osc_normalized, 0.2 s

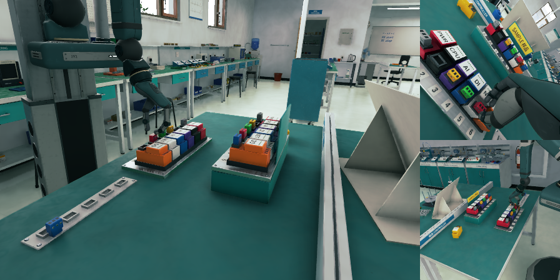R 425 80 883, -6 -21 -98, 89 44 -15, 21, tips 15 26 124, 20 61 124, 4 62 123. Base. Camera 1079 -354 1128, -65 68 -34, 71 70 3

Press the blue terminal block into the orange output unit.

[0.114, -0.221, 0.064, -0.084, 0.042, -0.028, 0.53, 0.000, 0.000, 0.000, 0.001, 0.016, 0.006, 0.000, 0.013, 0.008, 0.000, 0.000, 0.000]
